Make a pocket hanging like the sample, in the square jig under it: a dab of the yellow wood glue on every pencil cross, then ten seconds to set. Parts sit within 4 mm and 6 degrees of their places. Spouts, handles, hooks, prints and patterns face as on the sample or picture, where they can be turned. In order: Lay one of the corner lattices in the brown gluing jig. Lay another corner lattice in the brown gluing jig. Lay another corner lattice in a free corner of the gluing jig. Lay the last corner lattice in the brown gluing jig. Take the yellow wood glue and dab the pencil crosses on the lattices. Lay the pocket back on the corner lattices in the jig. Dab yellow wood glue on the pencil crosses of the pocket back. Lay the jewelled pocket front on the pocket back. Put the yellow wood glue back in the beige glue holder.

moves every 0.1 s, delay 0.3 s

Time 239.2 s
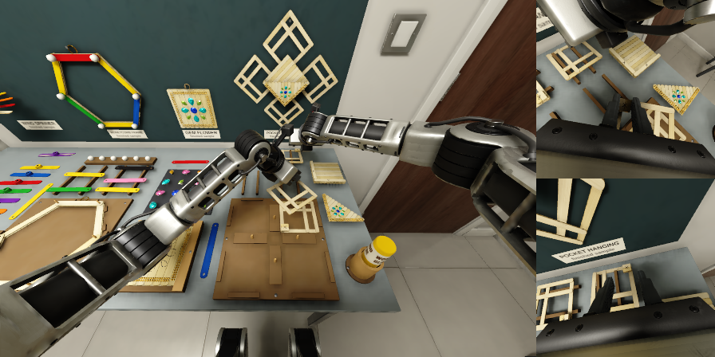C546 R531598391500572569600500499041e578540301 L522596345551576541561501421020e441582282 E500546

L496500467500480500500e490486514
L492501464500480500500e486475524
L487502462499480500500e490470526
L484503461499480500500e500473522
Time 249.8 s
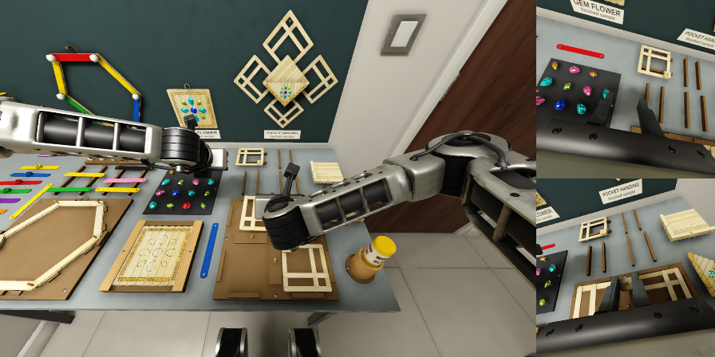C546 R507597327500563577600500500020e575544301 L461589349500577563600500500042e399520288 E500546

R487506460502501500500e445494498 L541508532503500500500
R491514471e456498495 L538507528
R495518485e474503495 L528506521
R498516495 L517503514501500500500
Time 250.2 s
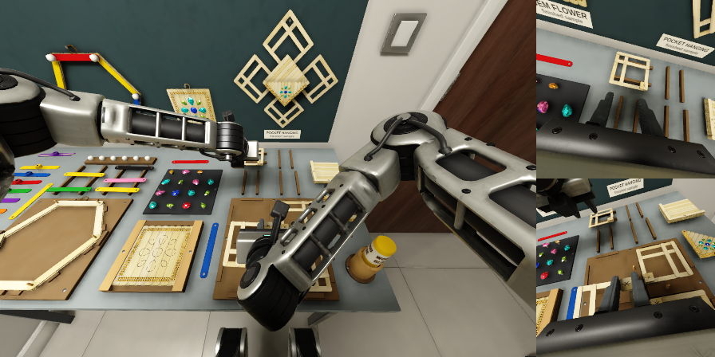C546 R500597303500560580600500500020e553538304 L482593365500576565600500500042e419524300 E500546

R500510499500500500500 L507501507
hold
L500500501
hold
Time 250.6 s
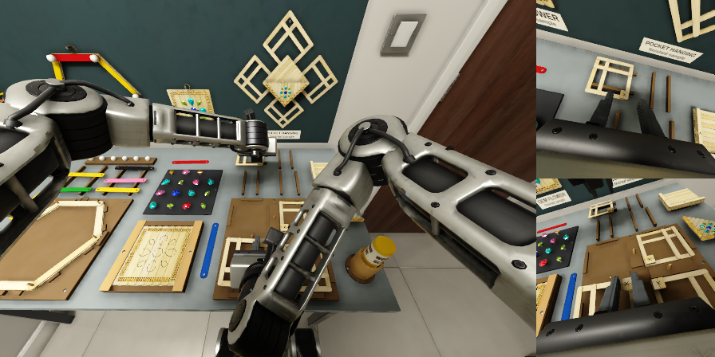C546 R498604298501559581600500499020e540539303 L493595373499574567600500501042e433528304 E500546

hold
R499504499
R499508498
R499510498499500499500
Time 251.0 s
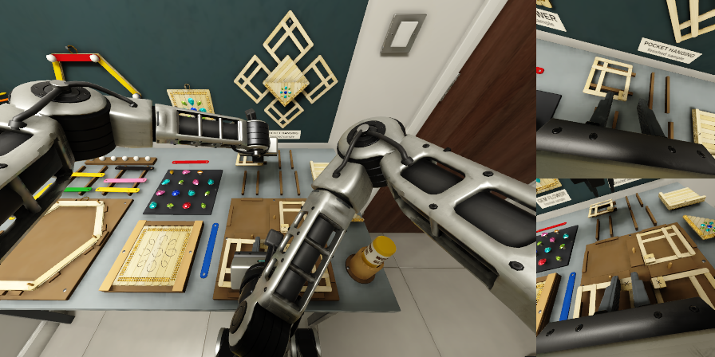C546 R498604298501559581600500499020e540540302 L493595373500574567600500500042e434528304 E500546

R500509499
R500508500
R500507500
hold
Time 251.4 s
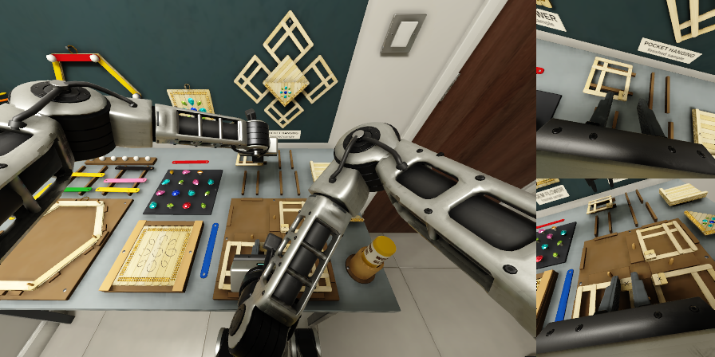C546 R498607297501559581600499499020e539542302 L493595373500574567600500500042e434528304 E500546

hold
R500500500
hold
R500500500500500500512
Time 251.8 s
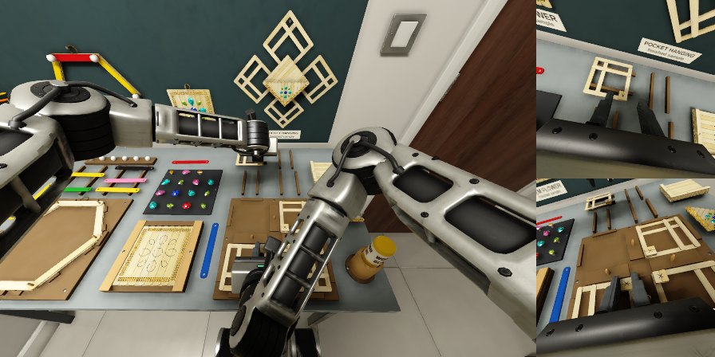C546 R498609297501559580600499499020e539544301 L493595373500574567600500500042e434528304 E500546

hold
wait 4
R500494499
R500487498
R503476502
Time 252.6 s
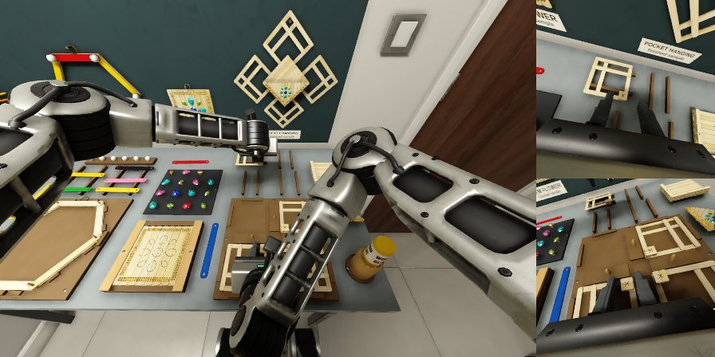C546 R498609297501559580600499499032e539544302 L493595373500574567600500500042e434528304 E500546

R508470510499500500500e511466507
R518473523497500500500e525452509
R526480534496500500500e543455506
R532484539495500500500e557463501
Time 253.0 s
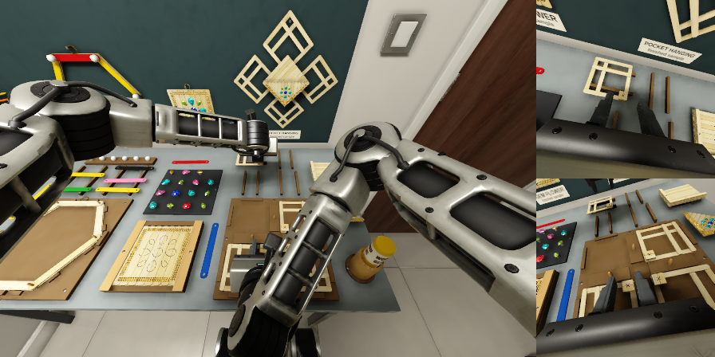C546 R498604297501560580600499499032e540541302 L493595373500574567600500500042e434528304 E500546

R535486538495500500500e560466495
R537485535495501501500e560469488
R540485533495501501500e560472481
R543487529495500500500e560476476 L500504502
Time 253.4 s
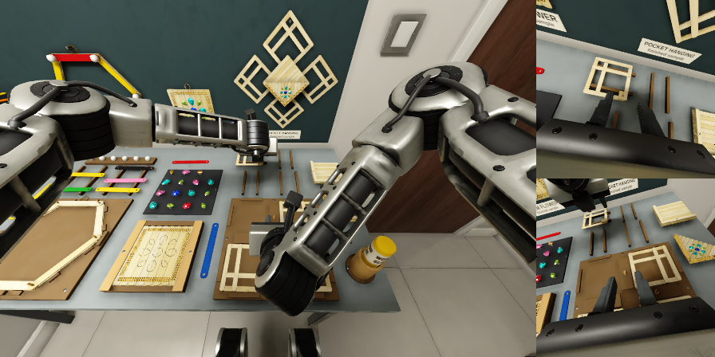C546 R508595310501564577600499499032e557522305 L493595373500574567600500500042e434528304 E500546

R546490526495500500500e562488471 L500509505
R548493521495500500500e566506465 L499516509501501500500
R551496517495501500500e565519459 L500521511
R553498511495501500500e559524453 L500520510
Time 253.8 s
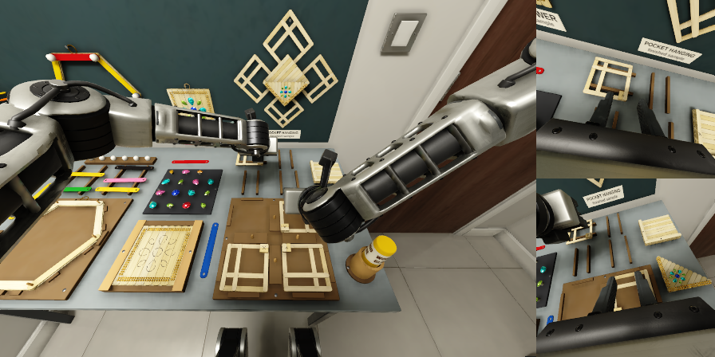C546 R523589322501569573600500499032e583510298 L493595373500574567600500500042e434528304 E500546

R553498508496500500500e550522450 L500515508
R550498507496500500500e541517451 L500512507
R545497507496500500500e527509459 L500512506
R532498507 L500511505
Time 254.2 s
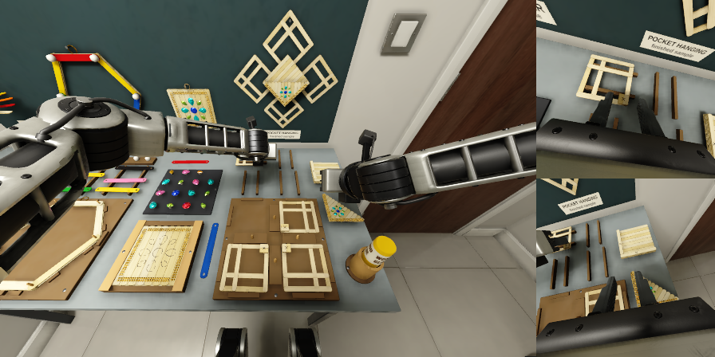C546 R546586331501575566600500498032e610515281 L493603377500574567600500500042e437534304 E500546

R518498506498500500500 L500509504
R508499504
L500502501
hold
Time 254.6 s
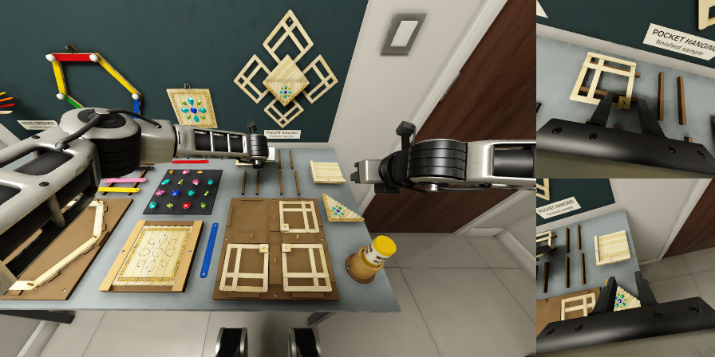C546 R564585334501578562600500499032e622520264 L492608380500574568600500500042e440537304 E500546

hold
L500500500500500500460
L500500500500500500460
L500500500500500500469
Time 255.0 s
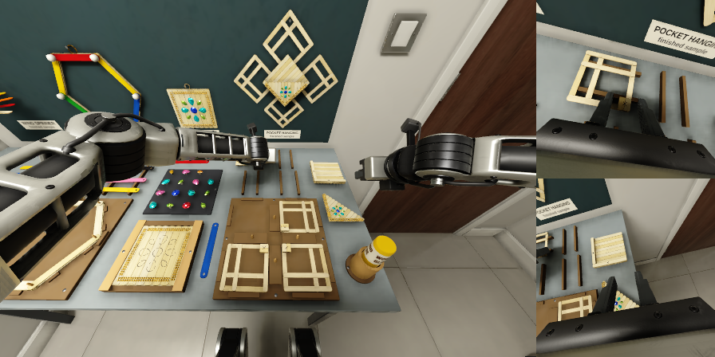C546 R566585335501579561600500498032e623520262 L493610381500574568600500499042e441539304 E500546

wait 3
L500494498
L500487495
L501478487
L502474477
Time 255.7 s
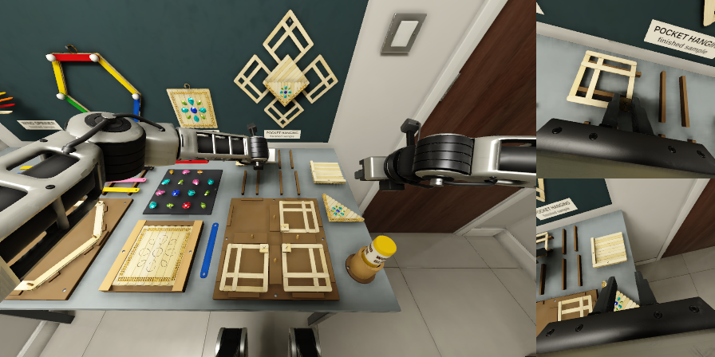C546 R566585335501579561600500498032e623520263 L493610381500574568600500499020e441539304 E500546

L502479463e482480499
L503490452e483483498
L504496447
L504497446
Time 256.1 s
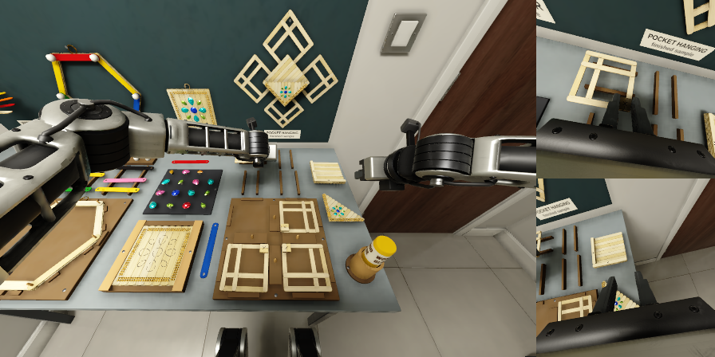C546 R566585335501579561600500498032e623520262 L493602375501573568600500499020e436533304 E500546

R499501504 L504498445
R497501510 L504499445e501497500
R492501519501500500500 L504499446
R489502528 L504498446
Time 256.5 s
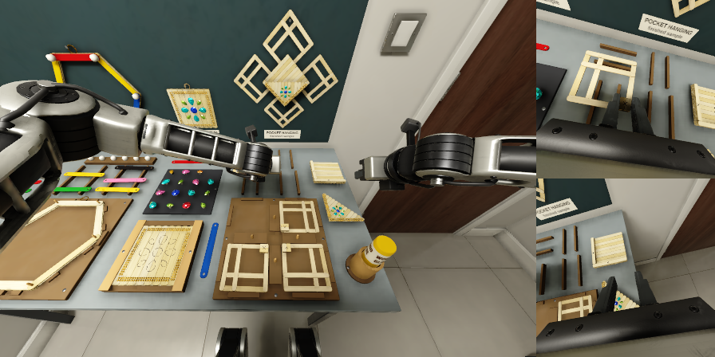C546 R566585335501579561600500498032e623520263 L495598354501573568600500499020e430528303 E500546

R486503536 L504499445
R485503540501500500500 L504500447e516506503
R485503538e475497530 L503507458
R487502533 L502515470
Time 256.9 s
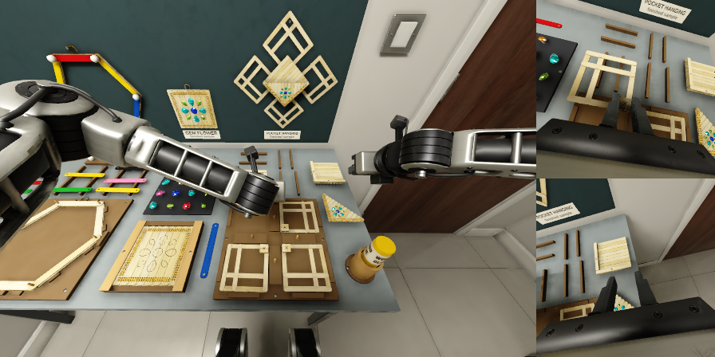C546 R563586342501578562600500498032e619519270 L496597331501573568600500499020e430528303 E500546

R491501523 L502518484
R495502513 L501516494
R498500506501500500500 L500509500
L500504500
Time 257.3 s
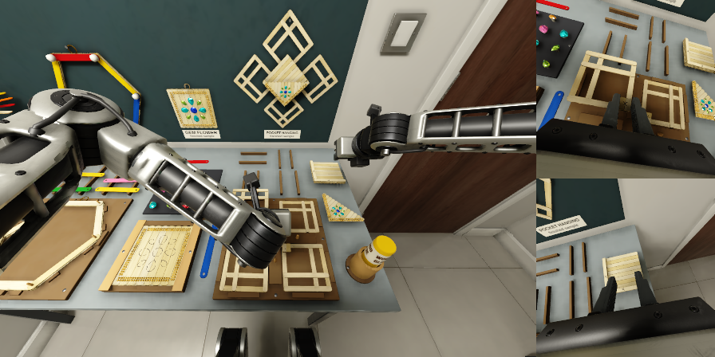C546 R557587358501578563600500498032e609518282 L498600313500574568600500499020e437532304 E500546

L500501500
L500500500501500500500
hold
hold
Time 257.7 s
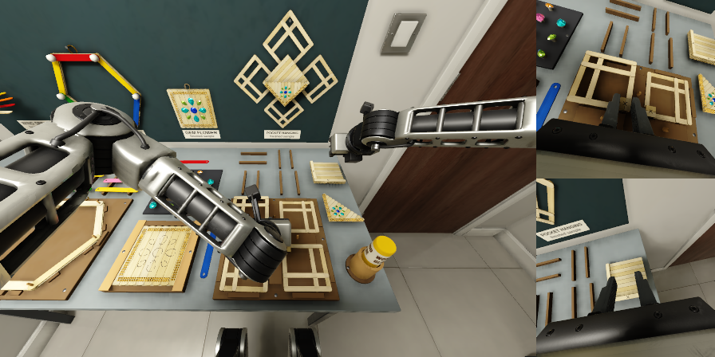C546 R556587362501578563600500498032e607518284 L498604311500574568600500500020e438535304 E500546

L500504500
L500508500
L500510500
L500510500
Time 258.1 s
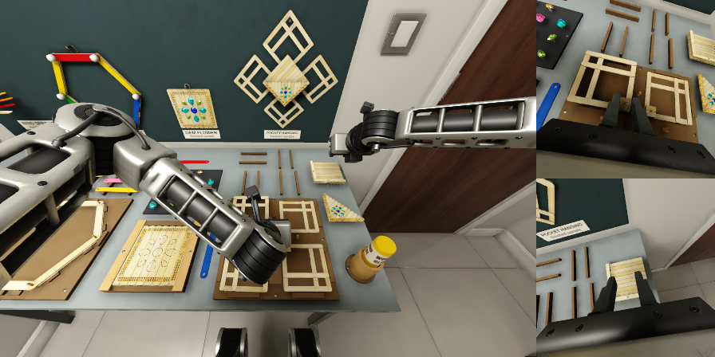C546 R556587362501578563600500498032e607518284 L498604311500573568600500500020e439536304 E500546

L500509500
L500508500500501501500
hold
L500501500500500500500
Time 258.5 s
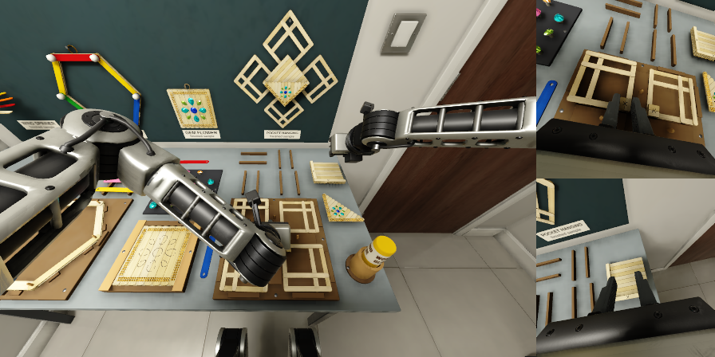C546 R556587362501578563600500498032e607518284 L498607311500573568600500500020e439538304 E500546

hold
hold
L500500500500500500512
hold
hold
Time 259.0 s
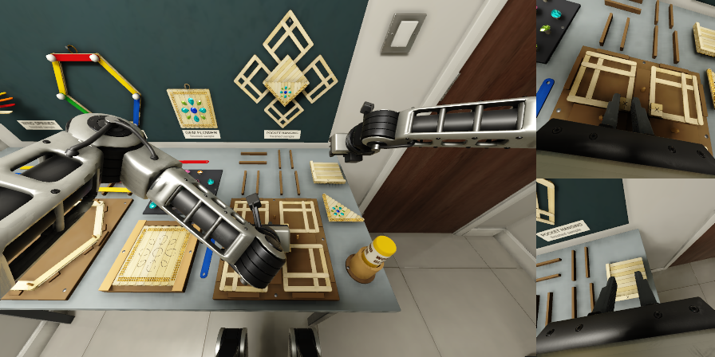C546 R556587362501578563600500498032e607518284 L498610311500573568600501499020e439539304 E500546

R501501501
hold
hold
hold
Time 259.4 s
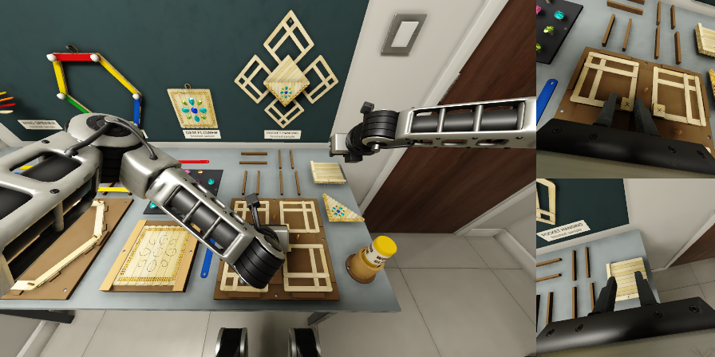C546 R556587362501577563600500498032e607518284 L497610311499573568600501500031e439539304 E500546

L505495499
L505487497
L505476495500503500500
L507468492499506500504e498478502
L514473490499511500500e502477502
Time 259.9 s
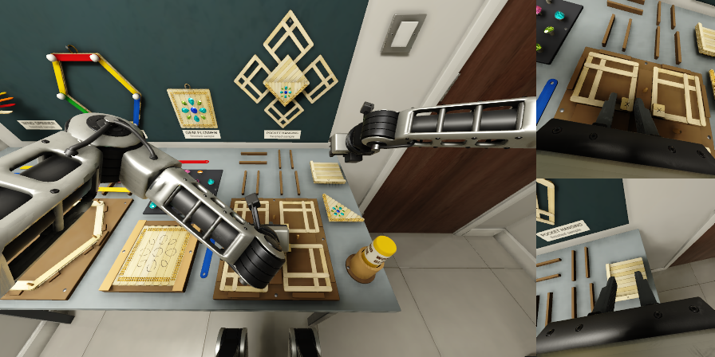C546 R556587362501578563600500498032e607518284 L497610311499573568600502500031e440539304 E500546

L521482489500516500504
L524488489500518500500
L525489490499518500504
L525490490499519501500
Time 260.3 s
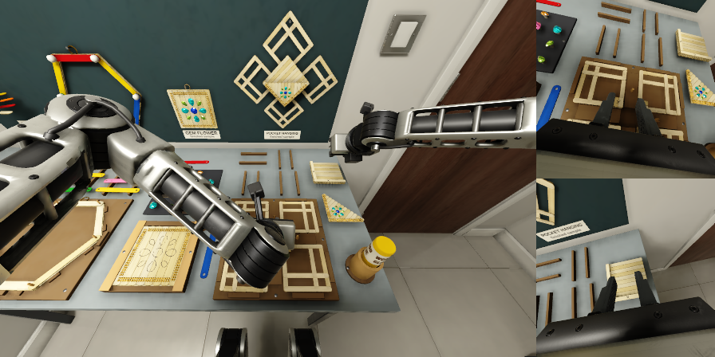C546 R556588362501577563600500498032e607518284 L501598308506574567600501490036e440532304 E500546

L524490489499519501503
L524490489499519500500
L524490489499518500503e504487499
L524490489500518500500e505486499
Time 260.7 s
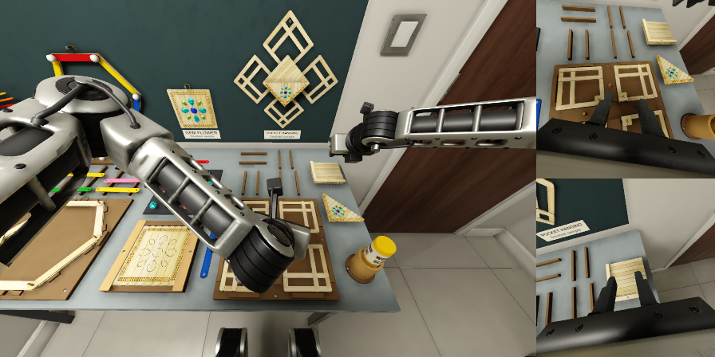C546 R556588362501578563600500498032e607518284 L512593304523574563593501464043e442527305 E500546

L524489488500519500503
L523489488499519500500
L523488488499518500504
L524487489499518500500
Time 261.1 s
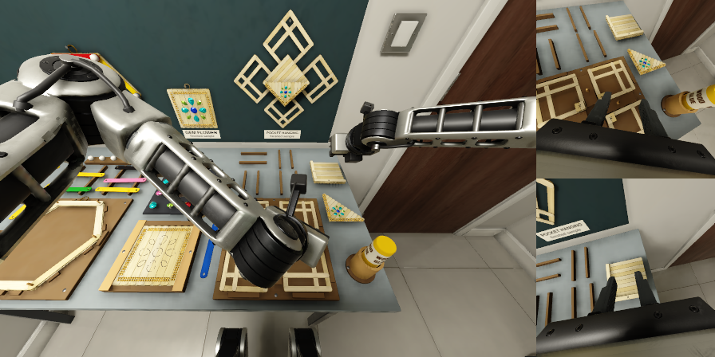C546 R556587362501578563600500498032e607518284 L522589299539575554580501440049e443521304 E500546

L524486488499518500503e506485497
L523486488499519500500e506481496
L522486488499519501503
L522487488499519501500
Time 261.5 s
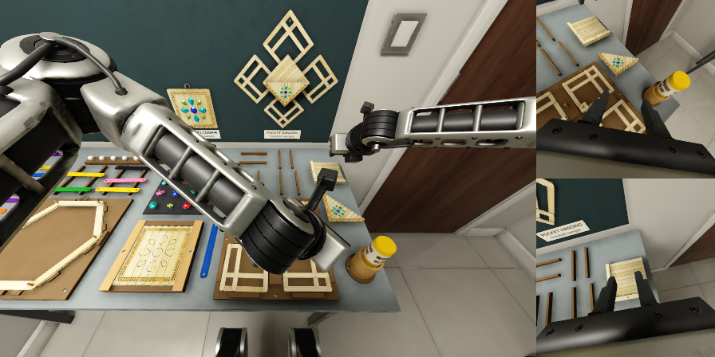C546 R556587362501578563600500498032e607518284 L532584294551576541561501421056e444517304 E500546

L522488488500518500503
L521489488500517499500
L518491490499515500500
L512498493499511500500
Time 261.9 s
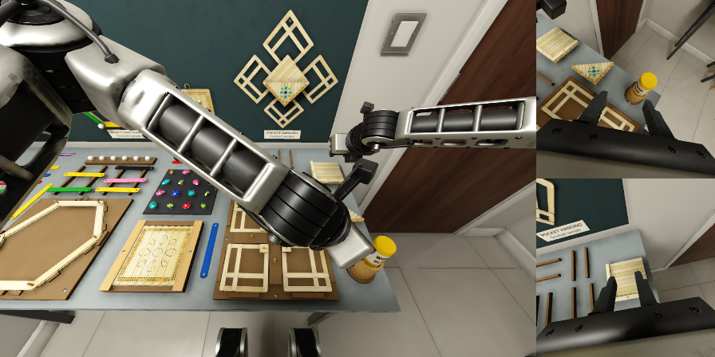C546 R556587362501578563600500498032e607518284 L542578289560577524537500407062e447509302 E500546

L507506495500507500500e507499499
hold
L501502500
hold
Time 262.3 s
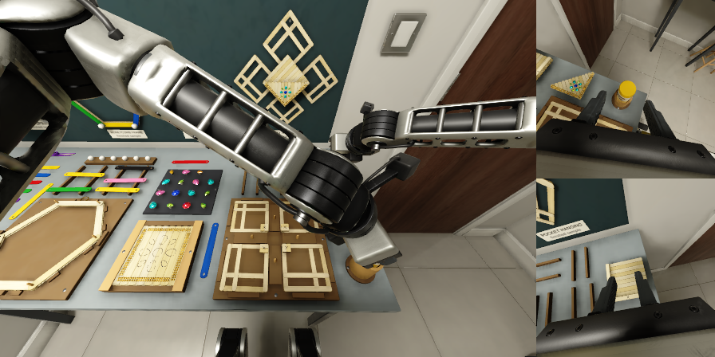C546 R556587362501578563600500498032e607518284 L549575285563577510516500401065e451505301 E500546

hold
L503504500
L506510501500500500497
L511518502
L514523502500500500497
